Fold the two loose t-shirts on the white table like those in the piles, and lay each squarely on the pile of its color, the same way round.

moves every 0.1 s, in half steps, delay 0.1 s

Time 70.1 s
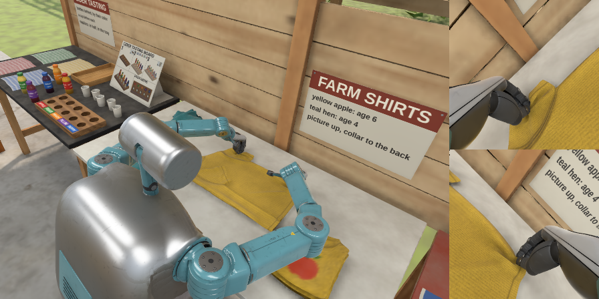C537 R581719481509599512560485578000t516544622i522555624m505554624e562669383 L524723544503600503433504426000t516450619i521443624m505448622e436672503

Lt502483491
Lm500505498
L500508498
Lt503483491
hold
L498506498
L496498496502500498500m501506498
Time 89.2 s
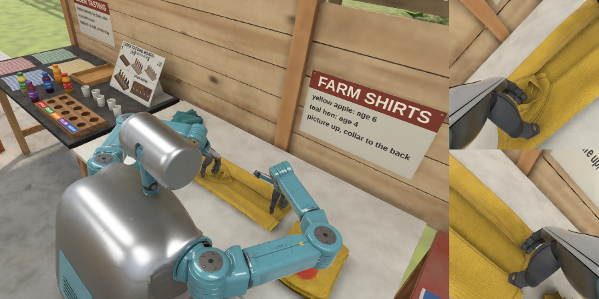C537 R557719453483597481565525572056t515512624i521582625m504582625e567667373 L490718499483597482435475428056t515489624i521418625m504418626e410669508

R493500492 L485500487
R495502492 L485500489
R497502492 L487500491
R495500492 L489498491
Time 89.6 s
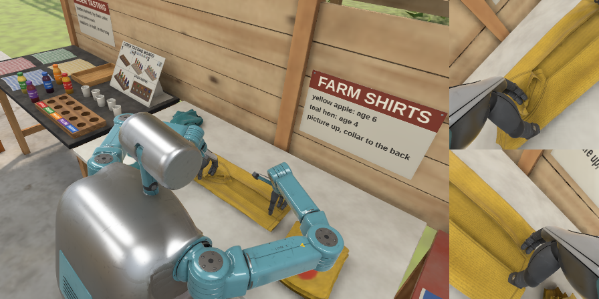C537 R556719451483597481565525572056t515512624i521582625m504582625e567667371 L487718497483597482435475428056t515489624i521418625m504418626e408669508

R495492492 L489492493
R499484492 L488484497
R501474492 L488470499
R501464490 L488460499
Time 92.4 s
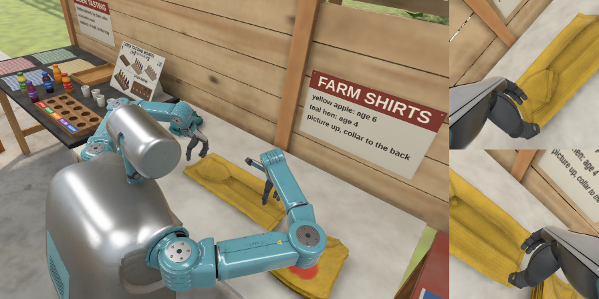C537 R548701447481597483571525565056t515512624i521582625m504582625e553658367 L476698503482597483429475434056t515489624i521418625m504418626e400660522

R475500518506476500500t500501500 L505502518502524494500t500499500
R465502522506470498500i500499500 L506504528502528494500
R462502527506470498500 L508504532501528492500
R456502531506470500500t500505500i500497500m500498500 L511504537501528492500t501495500i500503500m500502500
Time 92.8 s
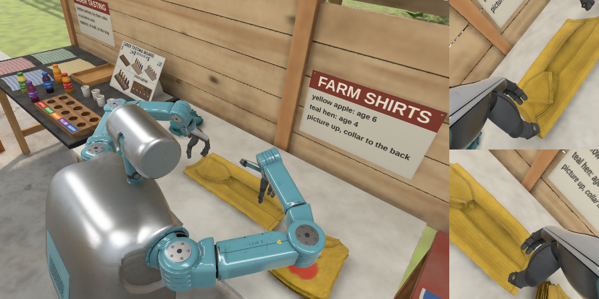C537 R544701450484597483562523575055t515512624i521582625m504582625e553659368 L477699506483598486420478444055t515488624i521418625m504418626e397661522

R452502535508470499500t500501500i500499500m500499500 L513504539501528492500t500498500i500502500
R448502536508470499500t500504500i500497500m500498500 L513504543503528492500t500495500i500503500m500502500
R444500538508470497500t500499500i500499500m500499500 L513504545503530492500t500500501i500501500
R441500542506470498500e489500539 L513506547501530492500t500501500
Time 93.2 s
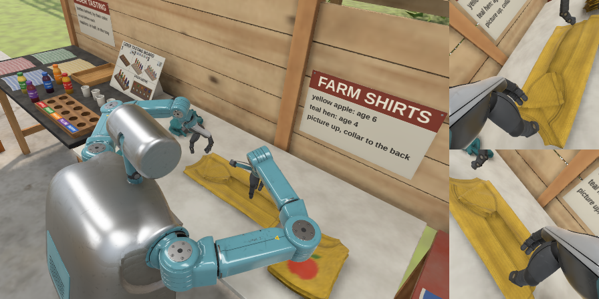C537 R533701458489598486541518590050t515515624i521579625m504580625e552661374 L480700516486599492408484465048t515484624i521421625m504420626e393663522

R441502544506470500500t500499500e487500541 L513506547501528492500t500500499
R439502544508470499500e485502541 L513506545503528492500t500500499m500501500
R437502544508470499500t500501500 L513506543503528492500
R437504546506470500500i500499500m500499500 L513506541501528492500t500500501i500501500m500502500
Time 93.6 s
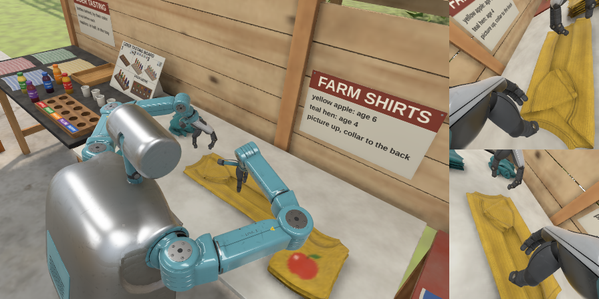C537 R520702467494599488520513597050t515514624i521579625m504580625e549661382 L483701526491599496402490485048t515484624i521421625m504421626e393664522

R437504546506470500500i500499500 L513508539501530492500i500501500m500501500
R437502546508470499500t500504500i500497500m500498500 L512508535501530492500t500495500i500503500m500502499
R437502546508470497500t500501500i500499500 L510506529503528492500t500498500i500502500m500501500
R439504546508470497500t500504500i500497500m500498500 L509508521503528492500t500495500i500503500m500502500
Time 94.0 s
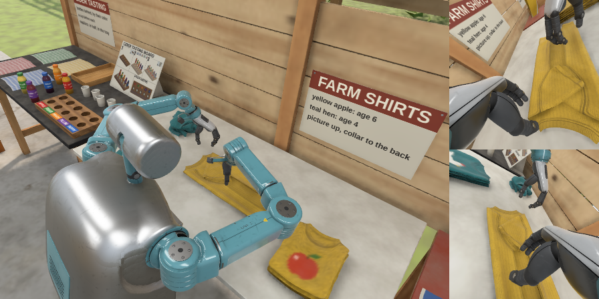C537 R507702477496600492498508600046t515517624i521577625m504578625e544663392 L486702534496600498400496506044t515482624i521423625m504423625e395666522

R441504544508470499500t500501500i500499500m500499500 L507510516503528492500t500501500i500501500m500501500
R445504542508470499500t500499500e471504540 L507510512502526496500
R449504542508470499500t500499500m500499500e471502538 L508514505500522498500i500499500
R453504539508470497500 L510518503500520500500
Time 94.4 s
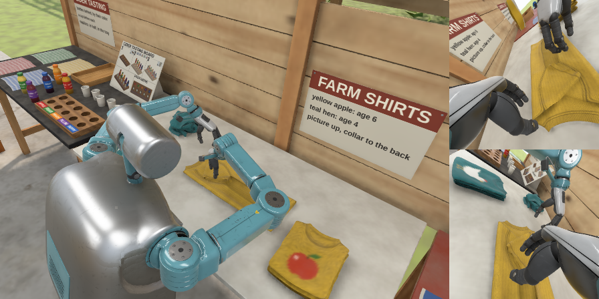C537 R494703487499600496476503597044t515517624i521576625m504577625e538665402 L487705537500600500403500525043t515482624i521425625m504424625e399668522

R456506537506472500500 L510520501500520500500e520502499
R458510535504476500500e466500532 L510520499500520500500
R458516535502480500500e466490532 L512524499500520500500
R458524537502480500500e462486535 L512526497500520500500
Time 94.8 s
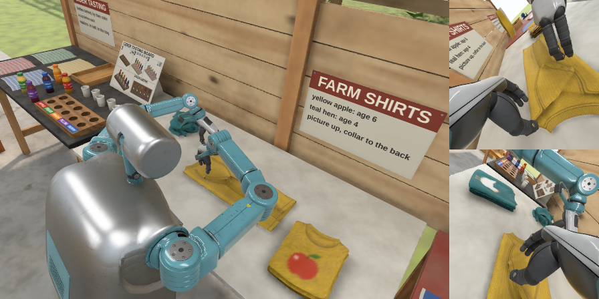C537 R485705495500600500458500591044t515517624i521576625m504576625e530665409 L490709537500600500408500540044t515483624i521424625m504424625e404669522

R461530539502480502500e458498535 L512526497500520498500
R462532537502482502500 L512524495500520498500
R462536535502482500500 L512524495500520500500
R466536530502482500500 L510522495500520500500
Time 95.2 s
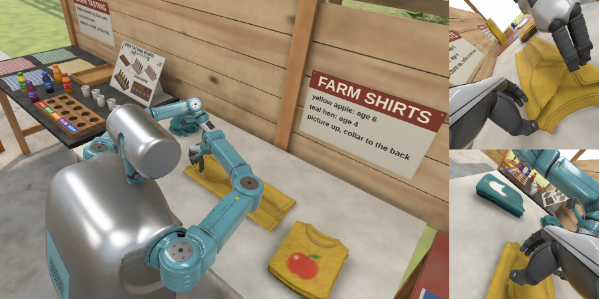C537 R476711503499600500445499584044t515517624i521576625m504576625e521665417 L492714537501600499415501553044t515483624i521424625m504424625e409672521

R470532526502482500500 L508518497500520500500
R477526522502482500500 L506514498500520500500
R483520515502482500500 L506510498500518500500
R491510509 L504506500500512500500
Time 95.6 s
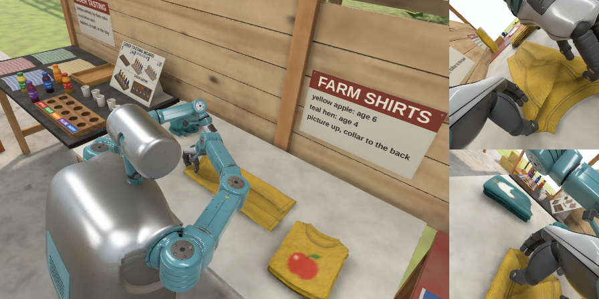C537 R471718508499600501435499576044t515517624i521576625m504576625e511670422 L494718536501600499424501565044t515483624i521424625m504424625e416674520

R496502502500496500500
hold
hold
R500502500
R502510500 L500508498498500498500
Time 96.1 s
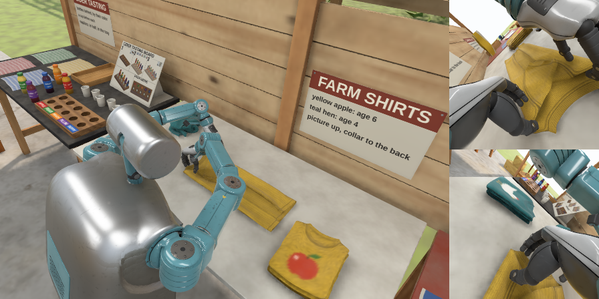C537 R470718508499600501432499573044t515517624i521576625m504576625e508671424 L494718536501600499426501567044t515483624i521424625m504424625e418674519

R504516500498500498500 L500516498498498496500
R506520500496500498500 L502520498498498496500
R502518500496500498500 L502520498498500496500
R502514500 L502516498
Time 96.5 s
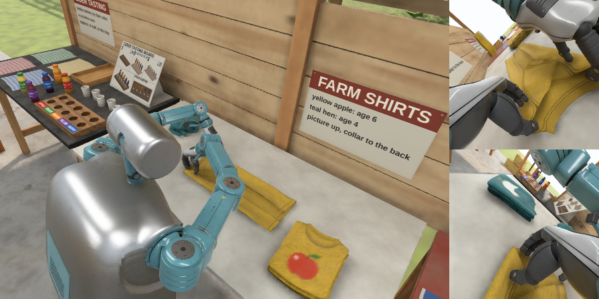C537 R471721508500600500432500573044t515517624i521576625m504576625e507672424 L494721536503600497426504567044t515483624i521424625m504424625e417676519

R502510500 L500510500
R502510500 L500508500
L500510500m500499500
R502508500
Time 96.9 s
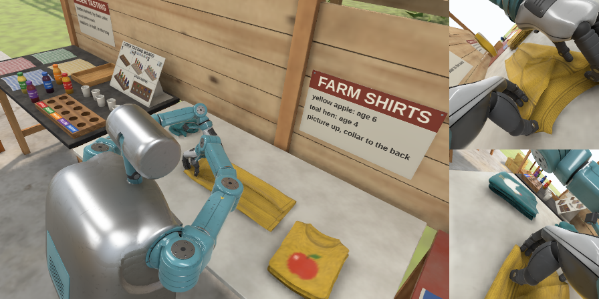C537 R471723508501600499432501573044t515517624i521576625m504576625e506673424 L494723535504600497426505567044t515483624i521424625m504424625e417677519

hold
R502506500 Lt500499500m500499501
Rm500501500
R502508500
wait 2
Rt500503500i500498500m500499500 L500510500t500497500i500502500m500501500
R504506498t501510499i500494499m500497500 L502510498t501490499i500506499m500503499
R506506496t501517497i500489498m500495499 L504510498t501483497i500510498m500506498
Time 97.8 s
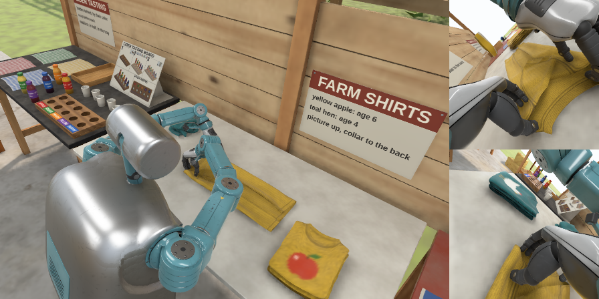C537 R471723508501600499432501573043t515518624i521575625m504576625e506673424 L495723535504600497426505567042t515482624i521425625m504425625e417677519

R506508496t502519496i500488498m500494499 L504508496t502481496i500512498m500506499
R506506498t501515497i500491499m500493499 L504508498t501486497i500510499m500506500
R504506496t501510498i500493499m500494500 L502506498t500491498i500508499m500505500
R504506496t501507499i500494499m500494500 L502508498t500494499i499506499m500505500
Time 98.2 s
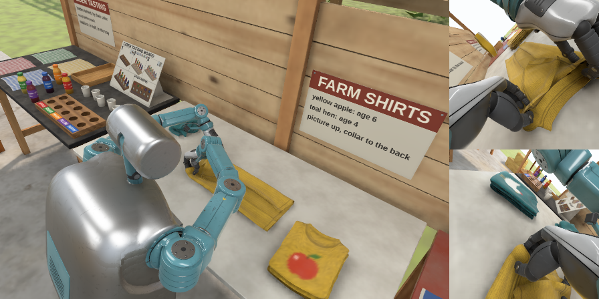C537 R472723507501600499432501573017t516535621i521564624m504570624e508673423 L496723534504600497426505567016t517464621i521435624m504432624e418677519

R506506496t501507499i500494499m500495500 L502508498t500495499i499506499m500505500
R506506496t501507498i500495499m500495499 L502508498t500495499i500506499m500505500
R506506496i500495499m500495499 L504508498t500495499i500505499m500504500
R506508496t501506498i500494498m500495499 L504510498t500495499i500505499m500504500
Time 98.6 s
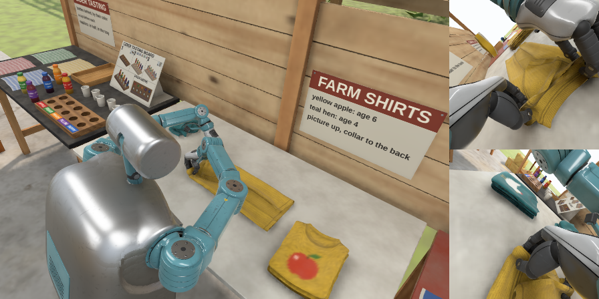C537 R472723506500600499432501573007t516540621i521559623m504564624e510674422 L496723534505600497426506567005t517459620i520441623m504437624e418677519

R506508496 L502510498i500505499m500504500
R508508493t501506498i499493498 L502510498t500494499i500505499m500504500
R508508493t501507498 L504510498i500506498
R508508493m500497500 L504510498t500493498m500503499
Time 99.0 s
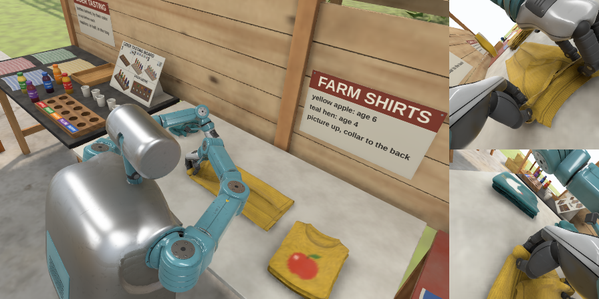C537 R473723505500600500432501573004t516541621i521558623m504561623e511674422 L497723533505600497426506567001t517458621i521443623m504441624e418677519

R508508495 L504510498t500492497i500507498m500503499
R508508493t501507498i500492498m501496499 L506510496
R508510493 L506510496
R508510493t501508498m500496499 L504508496i499508498m500502500
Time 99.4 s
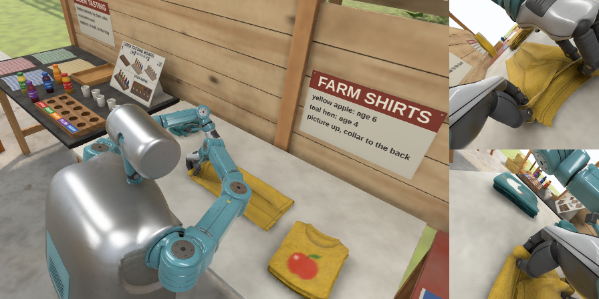C537 R474723504500600500432500573003t516541621i521558624m504561624e513674421 L498723532504600497426505567000t517458621i521443624m504444623e419677519

R506508496i500491497m500496499 Lt500491497m500502500
Rt501509497 L502510500
Rm500495499 Lm500503499
Lt500489496i499508497
Ri499490497
Lm500502500
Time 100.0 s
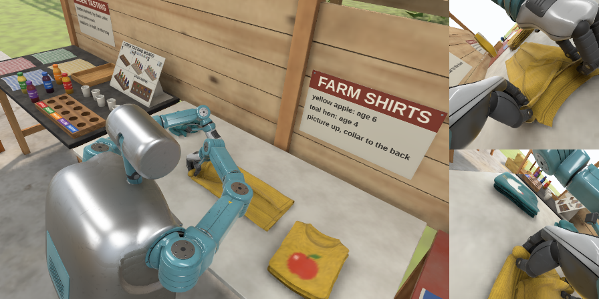C537 R474723504500600500432500573002t516542622i521558624m504559624e514674420 L498723532504600497426505567000t517459622i520444624m504445623e419677518

hold
Rt501510496
Rm500495498 Li500509497
hold
R506504498 L504504498
R512496493500502500500 L508496493502500500500
R515484487502502500500 L513484489502500498500t500488496m500502499
R517472485504500502500i500490496 L515472485502498498500
